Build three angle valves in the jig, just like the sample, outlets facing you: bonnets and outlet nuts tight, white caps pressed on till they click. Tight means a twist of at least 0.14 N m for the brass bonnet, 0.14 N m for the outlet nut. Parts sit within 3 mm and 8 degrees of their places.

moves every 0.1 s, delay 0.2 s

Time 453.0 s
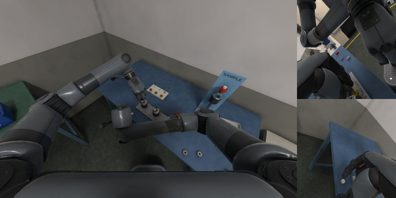C551 R462635325502600501475500597020t517521623i526571625m506544575r487540567e558596298 L486620347515599496441512580000t517461623i524447625m506445625r487460564e412576304 E500552

L556498476501513494500
L556508483499502495500
L553517489497492497500
L544524494496487498500
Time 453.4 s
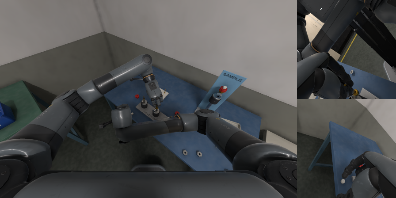C551 R462635325502600501475500597020t517521623i526571625m506544575r487540567e558596298 L510617335523597493468514594000t517461623i524447625m506445625r487460564e427578309 E500552

L533527497496487498500
L517526499497491499500
L504522500
L499513501
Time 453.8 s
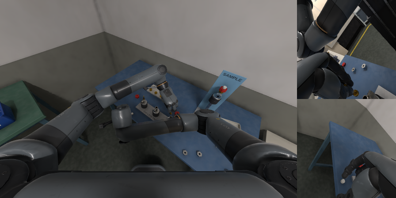C551 R462635325502600501475500597020t517521623i526571625m506544575r487540567e558596298 L530626331527596491456520588000t517461623i524447625m506445625r487460564e439583307 E500552

hold
hold
hold
hold
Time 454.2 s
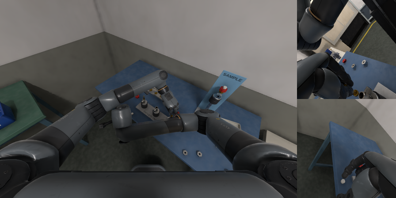C551 R462635325502600501475500597020t517521623i526571625m506544575r487540567e558596298 L532632331527596491453521586000t517461623i524447625m506445625r487460564e440586306 E500552

hold
L499500500
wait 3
L500500499e496494503
Le494488506
Le495484508
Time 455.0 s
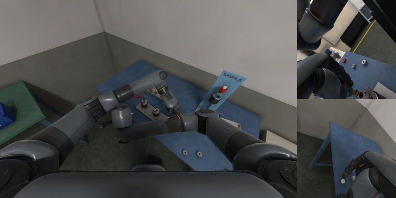C551 R462635325502600501475500597020t517521623i526571625m506544575r487540567e558596298 L531632332527596491453521586000t517461623i524447625m506445625r487460564e440586306 E500552

L499501501499500499500
L499504503496501498500
L500505502494502498500
L500506503493501498500
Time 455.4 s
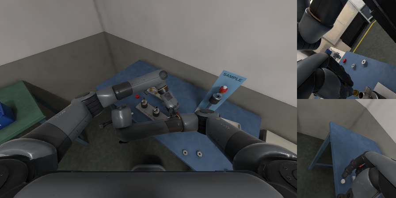C551 R462635325502600501475500597020t517521623i526571625m506544575r487540567e558596298 L531632332528596491453521586000t517461623i524447625m506445625r487460564e438581309 E500552

L500505502494501499500
L499504501
L500503500500500500500
L499503500
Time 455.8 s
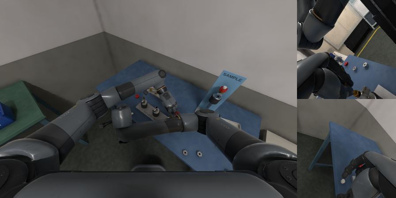C551 R462635325502600501475500597020t517521623i526571625m506544575r487540567e558596298 L531635332530594481455531584000t517461623i524447625m506445625r487460564e443582308 E500552

L499502500
L498502500
L500502499501500503500
L504501498504500507500e504491505
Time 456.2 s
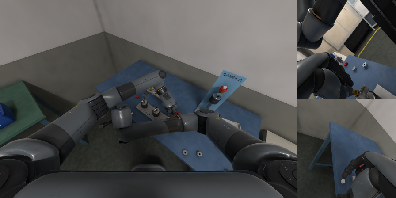C551 R462635325502600501475500597020t517521623i526571625m506544575r487540567e558596298 L531636333530594481456531584000t517461623i524447625m506445625r487460564e444582308 E500552

L508500497506500511500
L509500496507500514500
L508500496506500512500e510486505
L504500498e505490504
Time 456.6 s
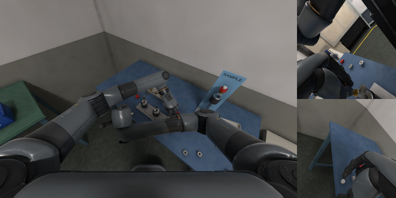C551 R462635325502600501475500597020t517521623i526571625m506544575r487540567e558596298 L532637332521597486453522585000t517461623i524447625m506445625r487460564e445580309 E500552

hold
L498500500500500500500
L499500500
hold
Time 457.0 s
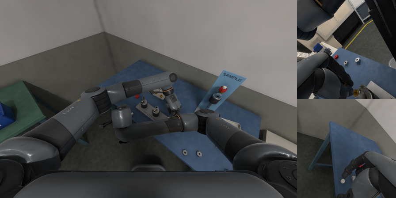C551 R462635325502600501475500597020t517521623i526571625m506544575r487540567e558596298 L533637331510599491451512586000t517461623i524447625m506445625r487460564e448576311 E500552

L501500499e500491504
Le500484506
L501500500501500501500e502485505
L502503500502500503500e506489503
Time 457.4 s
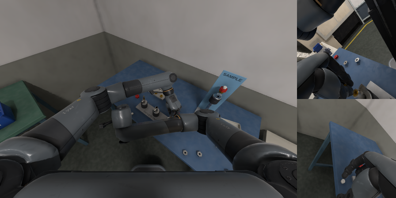C551 R462635325502600501475500597020t517521623i526571625m506544575r487540567e558596298 L533637331510599491451512586000t517461623i524447625m506445625r487460564e448574312 E500552

L501504499501500504500e507492502
L501504499e504498500
hold
L500501500
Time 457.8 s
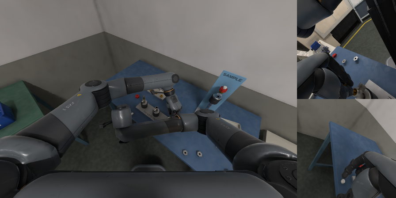C551 R462635325502600501476500597020t517521623i526571625m506544575r487540567e558596298 L534638331506600493451509586000t517461623i524447625m506445625r487460564e450569313 E500552

hold
hold
hold
Rt500499501i500502501
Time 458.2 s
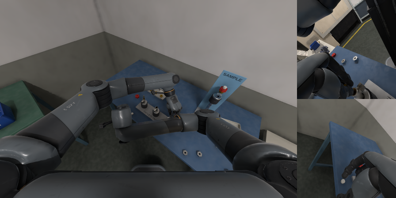C551 R462635325502600501475500597020t517521623i526571625m506544575r487540567e558596298 L534639331506600493451509586000t517461623i524447625m506445625r487460564e451569313 E500552

Rt500492501i501511502m500501511
Rt500480501i502523501m500514533
Rt500473499i502526499m500544546
Rt500475498i502523497m500558537
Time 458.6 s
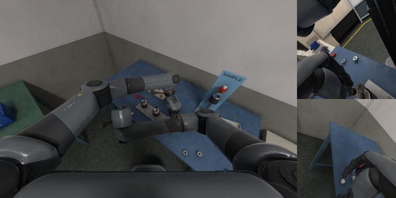C551 R462635325502600501475500597023t517519624i526575626m506543577r487540567e558596298 L534639331506600493451509586000t517461623i524447625m506445625r487460564e451569313 E500552

Rt500483497i501514497m500544517
Rm500524502
Rm500511499
hold
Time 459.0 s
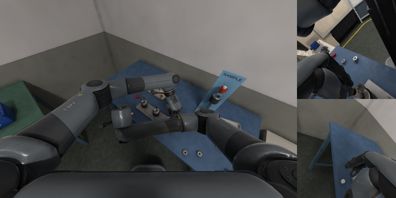C551 R462635325502600501475500597094t517490623i529604624m506596625r487540567e558596298 L534639331506600493451509586000t517461623i524447625m506445625r487460564e451569313 E500552

Rt500505502i499495501m500493500 Lt500499500i500499500m500501500
Rt500511502i499489501m500488500 Lt500505500i501493500m500495500r500500501
Rt500511502i499489501m500488500 L500499500t500511500i501488501m500489500r500500502
Rt500511501i499488500m500489500 Lt500512500i501487500m500488500r500500503
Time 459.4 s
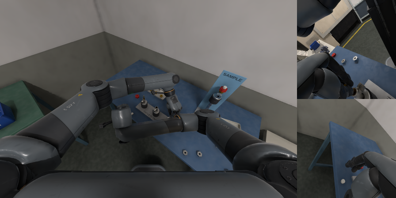C551 R462635325502600501475500597096t517488622i529605624m506605625r487540567e558596298 L534639331506600493451509586000t517461623i524447625m506445625r487460564e451569313 E500552

Rt500507500i499488500m500488500 L500495500r500500502
Ri499489500m500488500 L499488500
Rt500504498i499489500m500488500 L498478501
Rt500508499i499489500m500488500 L497467501500499500500i500499500
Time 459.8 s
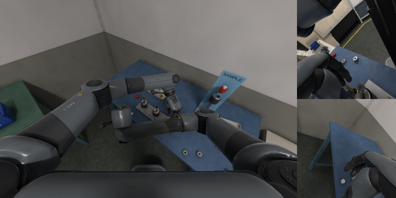C551 R462635325502600501475500597070t517502625i527589625m506588625r487540567e558596298 L534638331506600493451509586022t517472623i525435625m506434625r487460567e450569313 E500552

Rt500511500i499488500m500488500 L486464506500492501500e473482505
Rt500512500i499489500m500495500 L469469513499481501500e452481503
Rt500511500i499494500m500495500 L455479519498473502500
Rt500511500i500496500m500496500 L447487522498470502500
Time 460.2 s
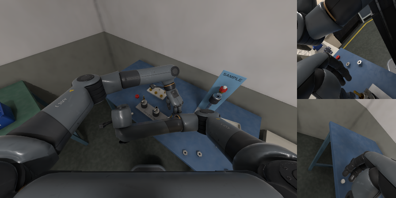C551 R462635325502600501475500597048t517510624i526575625m506573625r487540567e558596298 L531625332506600494446508584024t517473623i525433625m506433625r487460567e443563315 E500552

Rt500503500m500499500 L446492522498469502500
Rt500504499i500496499m500496499r500500499 L447494521498469502500e445486480
Rt500501500i500499500m500499500r500500501 L447495518498469503500e449483476
Rt500505500r500500501 L446496516499468503500e451481471
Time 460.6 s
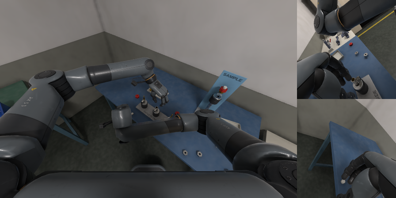C551 R463635325502600501475500597030t517521624i525568625m506568625r487540567e559596298 L510618342506600494415508552024t517474623i525433625m506433625r487460567e417558311 E500552

Rt500501500i500501500r500500501 L444497514499468503500
Rt500508499i500497499m500496499r500500498 L443496511499469502500
R503497504500501500500t500502500i500501500m500501500r500500499 L443497509499469502500
R511491510500503500500m500501500 L443498507499469503500
